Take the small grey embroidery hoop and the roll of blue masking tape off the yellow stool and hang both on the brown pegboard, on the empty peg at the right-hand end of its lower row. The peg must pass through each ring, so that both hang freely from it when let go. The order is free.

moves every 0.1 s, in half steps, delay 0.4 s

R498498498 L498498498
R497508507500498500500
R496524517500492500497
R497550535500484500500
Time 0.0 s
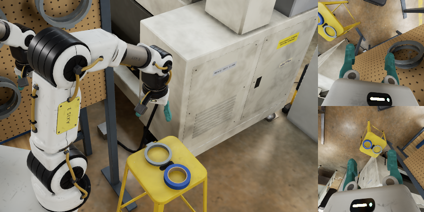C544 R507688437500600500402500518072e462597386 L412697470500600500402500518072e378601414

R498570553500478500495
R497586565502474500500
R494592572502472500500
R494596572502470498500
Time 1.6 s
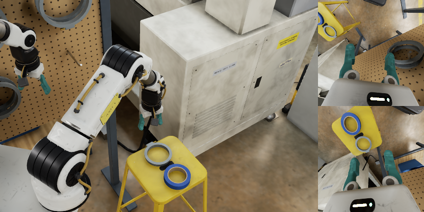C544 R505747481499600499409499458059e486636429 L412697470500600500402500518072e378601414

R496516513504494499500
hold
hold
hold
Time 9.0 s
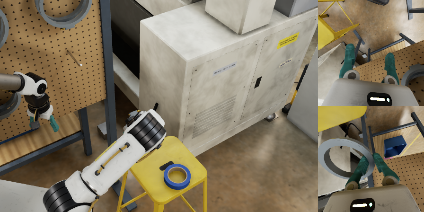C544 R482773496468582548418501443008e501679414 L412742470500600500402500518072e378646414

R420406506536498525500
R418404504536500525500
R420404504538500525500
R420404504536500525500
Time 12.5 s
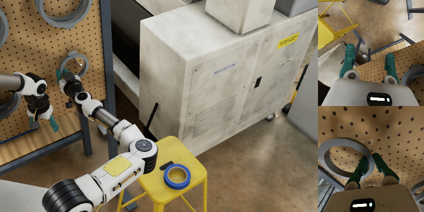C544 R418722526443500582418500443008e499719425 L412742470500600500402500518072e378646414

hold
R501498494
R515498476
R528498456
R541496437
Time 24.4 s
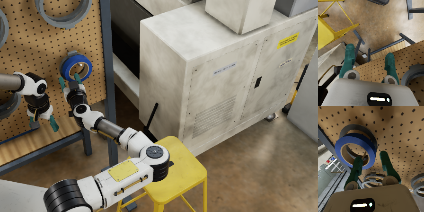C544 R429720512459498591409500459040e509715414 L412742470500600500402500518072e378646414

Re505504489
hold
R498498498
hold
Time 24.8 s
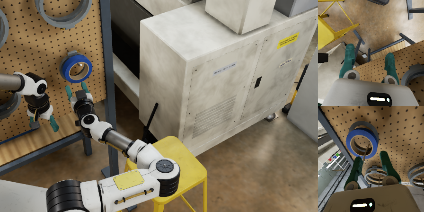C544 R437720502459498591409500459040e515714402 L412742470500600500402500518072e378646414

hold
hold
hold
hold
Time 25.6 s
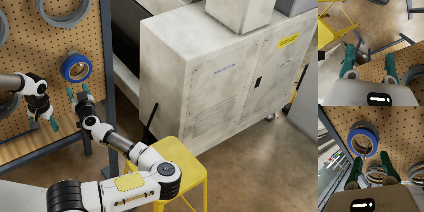C544 R437720501459497591409500459040e516715401 L412742470500600500402500518072e378646414

hold
hold
hold
hold
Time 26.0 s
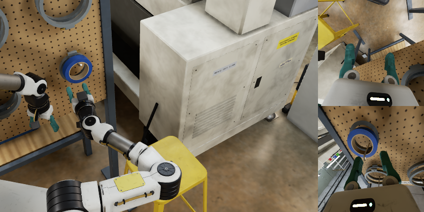C544 R437720501459497591409500459040e516715401 L412742470500600500402500518072e378646414

done
